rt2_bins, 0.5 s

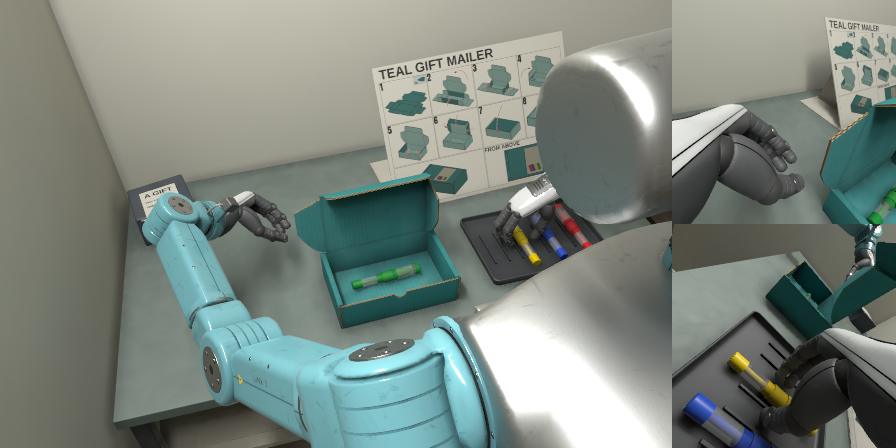R 526 -190 872, 5 3 -100, 7 100 3, 36, tips 15 21 125, 21 73 126, 4 72 125. L 607 257 964, -19 -68 -70, -97 24 2, 14, tips 15 -32 124, 21 -61 126, 4 -61 126. Base. Camera -176 325 1666, 73 -16 -67, -28 -96 -7

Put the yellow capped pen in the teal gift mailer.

0 128 128 128 128 128 128 197 128 134 128 128 121 128 128 123 128 128 128 128 128 128 128 217 128 128 128 128 128 128 128 128 128 128 128 128
